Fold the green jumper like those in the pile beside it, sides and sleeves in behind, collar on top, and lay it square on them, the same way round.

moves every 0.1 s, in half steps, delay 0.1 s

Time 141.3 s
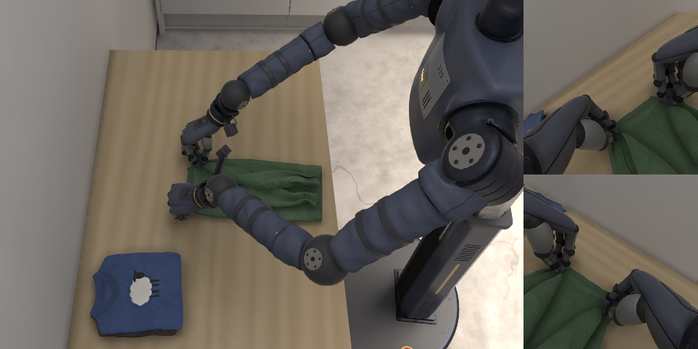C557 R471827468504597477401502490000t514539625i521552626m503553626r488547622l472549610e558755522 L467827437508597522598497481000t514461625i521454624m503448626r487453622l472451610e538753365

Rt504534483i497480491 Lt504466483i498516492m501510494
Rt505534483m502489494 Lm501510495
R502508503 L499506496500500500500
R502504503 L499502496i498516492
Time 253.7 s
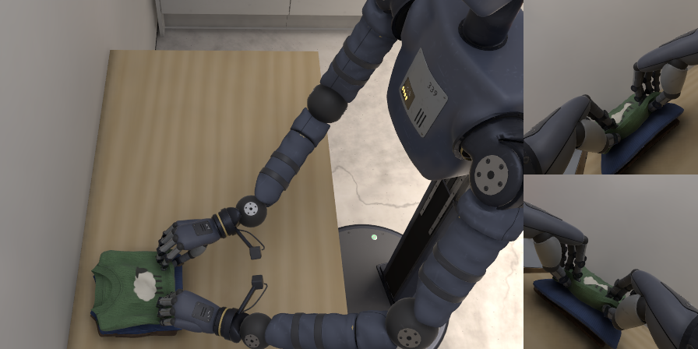C557 R459815389440573468430432476005t517540623i521560625m504560625r487554622l472556609e549770473 L460815366437573526572568484003t515464626i521447626m504446627r487452621l472451610e578763338

hold
R502498499500500500500 L503500501
hold
R500500500
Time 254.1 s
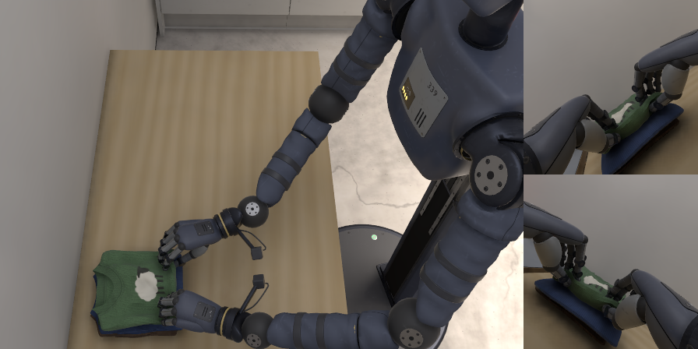C557 R459815389440573468430432477005t517540623i521560625m504560625r487554622l472556609e549770473 L461815366437573526572568484003t515464626i521447626m504446627r487452621l472451610e579763338

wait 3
L499500498t501482494i499511496m500506497
Rt500510495i500493497m500499498r500506500l499506501 L499500498500502500500t500492497i500502499m500498498r499492501l499494501
R501498502t499490501i500507500m500510500r500514500l499515501 L500498500t500508499i500487500m500489499r499480502l498481501
R501496502t498478502i500516500m500516500r501519500l499517500 L501496502t500519499i500478499m500479499r500474500l500474500
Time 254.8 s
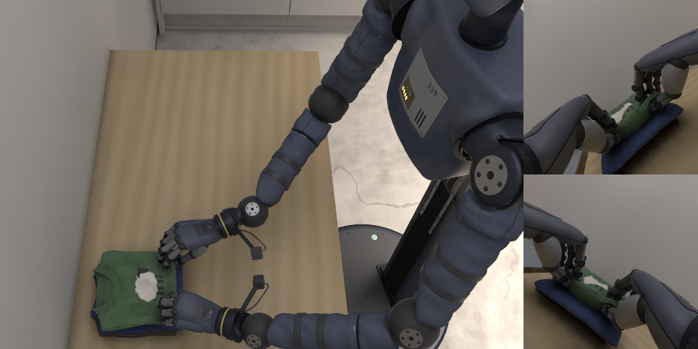C557 R459815390440573468430432477006t517540623i521561625m504561625r487557622l472559610e549770473 L461815366437573526572568484005t515464625i521445627m504444626r487448622l472448610e578763338

R500496500t498476502i500517500m500515500r501513499l501516499 L501494502t500520499i499478498m500481499r501482500l501480499
R502494499m500509500r500510499l501511499 L503494501r502492499
R502494499t500494500i500504500r500506500 L503494501t500505500i500495500r501494499l501494499
R502496499i500500501 L503494501m500499500r500496499
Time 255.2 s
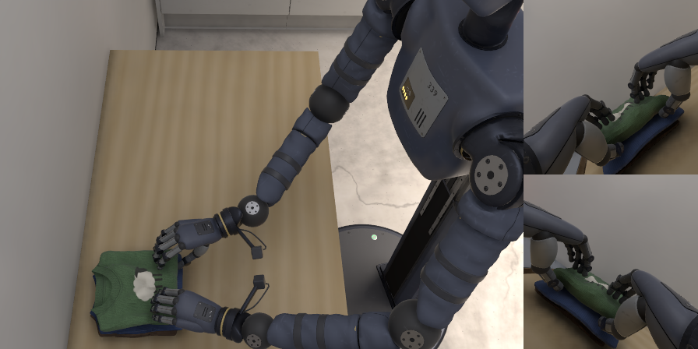C557 R460814389440573468430433477046t514517624i521578625m504577625r488575621l472578609e550771473 L461814366437573526572568484045t515483624i521423625m504424625r488427622l472424610e579763337

R503496501i500499500 L503496501
R504494499i500499500 L504496502t500499500i500501500
R504494499 L504494502
L503494501
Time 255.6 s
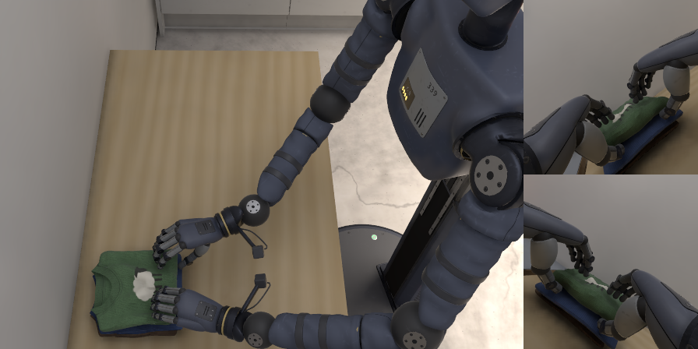C557 R460813389440573468430433477046t515516624i521577625m504577625r488577622l472579609e550771474 L462813366437573526572568484046t515484625i521423626m504423625r487423621l472421609e580763336

R504496499 L502496499
R504496499 L503496501
R503496501 L504494502
R503494501 L504494502
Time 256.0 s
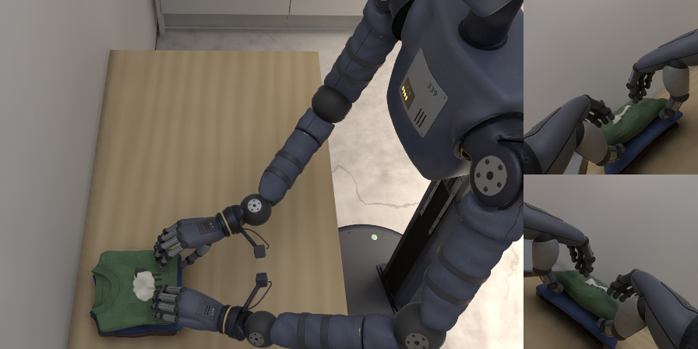C557 R461812389440573468430433477046t515516624i521577625m504577625r488577622l472579609e551771474 L463812366437573526572568484045t515483624i521423626m504423625r487423621l472421609e581763336

R504494499 L504494499
R504494499 L504496499
R507496500 L508496502
R513498501 L513498501
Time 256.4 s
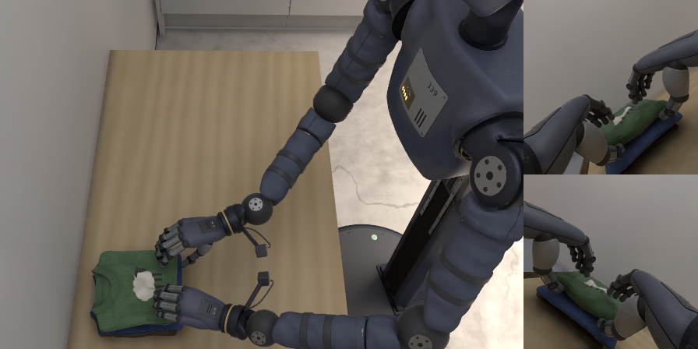C557 R462811389440573468430433477046t515517624i521577625m504577625r488577622l472579609e552772475 L463811366437573526572568484045t515483624i521423626m504423625r487423621l472421609e583763335

R520498501 L521498498
R526496502 L526494500
R531490503 L533492500
R535488503 L535490499
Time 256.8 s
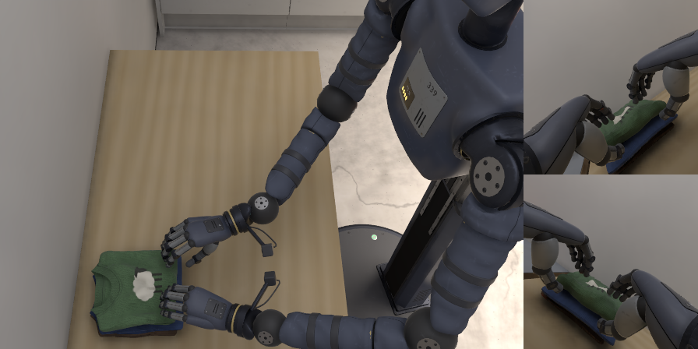C557 R466810390440573468430433477046t515517624i521577625m504577625r488577622l472579609e557773477 L468810366437573526572568484045t515483624i521423626m504423625r487423621l472421609e589763333

R535486506501498497500 L533486495499500496500
R532482508502496492500 L529482493499502491500
R528480513501496490500 L524480489499502491500
R523478516499498491500 L523478487502502492500
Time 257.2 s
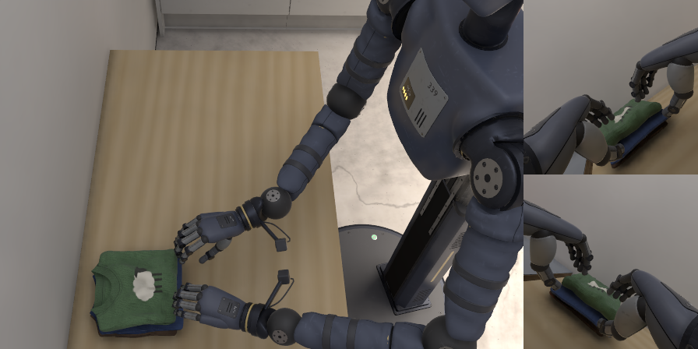C557 R474807391444576467428435475046t515517624i521577625m504577625r488577622l472579609e562775481 L475807365440576526574565483045t515483624i521423626m504423625r487423621l472421609e594760327

R521476517500498493500 L522476486502502492500
R521472517500498493500 L521474484500502493500
R519474518502498492500 L518472483500502493500
R517472518502498492500e489496534 L516470485500502493500
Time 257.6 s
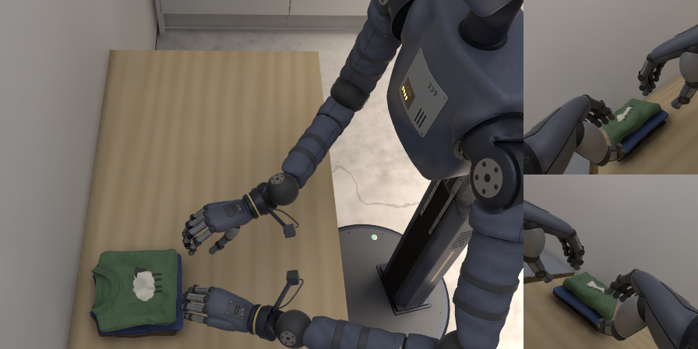C557 R479802395449579466424440474046t515517624i521577625m504577625r488577622l472579609e564775488 L480802362445579527578560482045t515483624i521423626m504423625r487423621l472421609e597754318

R514470517501498490500 L512470485501502490500
R511468517501496490500 L509470485500504488500
R508468516501496487500 L507466486500506486500
R505468516502496484500 L507466486500506486500
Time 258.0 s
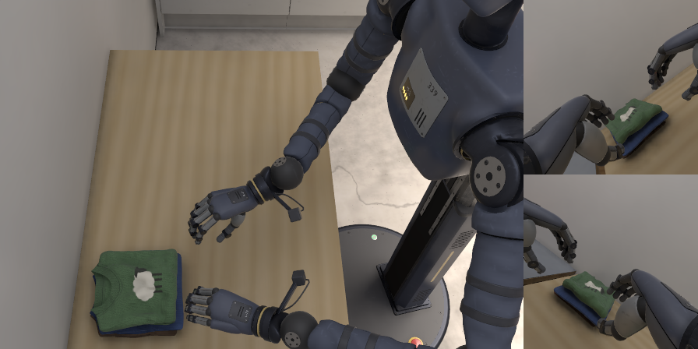C557 R482795399456583466421446472046t515517624i521577625m504577625r488577622l472579609e560773495 L483795359452583528582554480045t515483624i521423626m504423625r487423621l472421609e594742308

R504464514502496484500 L506466484499504484500
R504464514502496484500 L507466486499504484500
R504464514503498486500 L506464487500506486500
R504464514501498487500 L505464485501506487500
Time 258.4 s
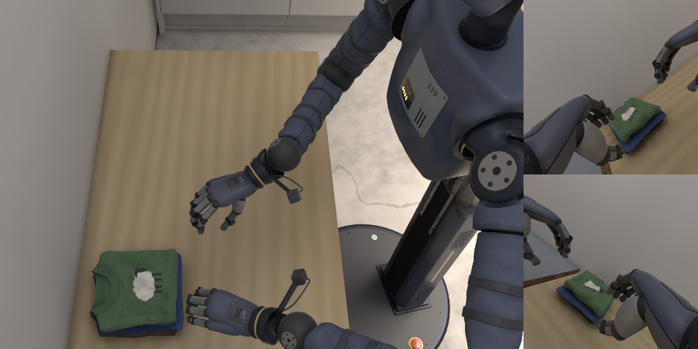C557 R484788402467588466416456469046t515517624i521577625m504577625r488577622l472579609e553771499 L485788355463588529587544477045t515483624i521423626m504423625r487423621l472421609e588725300

R502464513501496487500 L503462486500504488500
R502466513501496487500e467484515 L504464488498504487500
R500468512502498489500 L502468489500504488500
R500472512502498492500 L501472490501504490500
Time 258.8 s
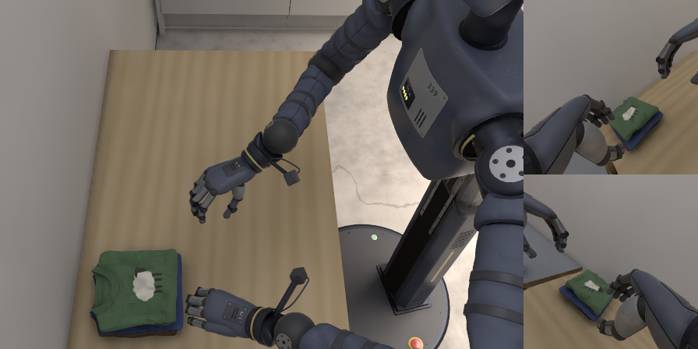C557 R485780405476591467413464466046t515517624i521577625m504577625r488577622l472579609e547768501 L486780352472591530590536475045t515483624i521423626m504423625r487423621l472421609e583708296

R498478508500498493500 L500480493499504491500
R499484506501498494500 L498484494
hold
R500498500
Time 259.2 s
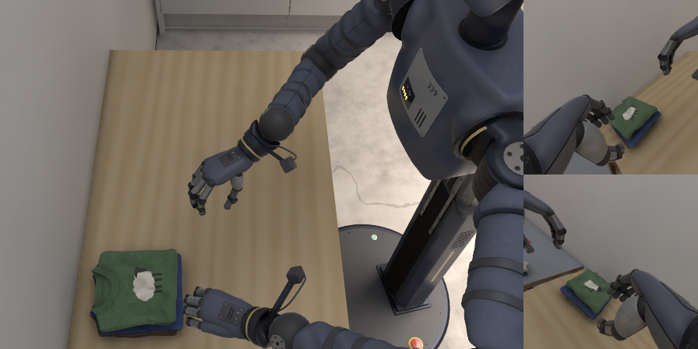C557 R485776406481592467412469465046t515517624i521577625m504577625r488577622l472579609e544767502 L486776351477592531591532473045t515483624i521423626m504423625r487423621l472421609e579699296

hold
hold
hold
hold
